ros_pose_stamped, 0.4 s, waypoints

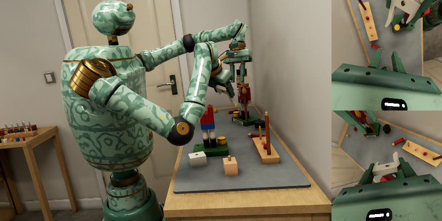R 469 56 1063, 26 57 -78, 70 -67 -26, 66. L 534 155 1089, -10 -23 -97, -91 42 0, 30. Base. Camera 425 -958 1255, -19 95 -23, 97 16 -15
right_pose: {position: {x: 0.4694, y: 0.0557, z: 1.0625}, orientation: {x: -0.882, y: -0.333, z: -0.237, w: 0.234}}
right_gripper: {position: 0.0659}
left_pose: {position: {x: 0.5342, y: 0.1553, z: 1.0893}, orientation: {x: 0.533, y: -0.837, z: 0.069, w: 0.106}}
left_gripper: {position: 0.0301}
base: {forward: 0.0000, left: 0.0000, turn_left: 0.000}

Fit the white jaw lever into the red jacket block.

right_pose: {position: {x: 0.4358, y: 0.0409, z: 1.0600}, orientation: {x: -0.978, y: -0.150, z: -0.078, w: 0.122}}
right_gripper: {position: 0.0560}
left_pose: {position: {x: 0.5342, y: 0.1553, z: 1.0893}, orientation: {x: 0.533, y: -0.837, z: 0.069, w: 0.107}}
base: {forward: 0.0000, left: 0.0001, turn_left: 0.000}
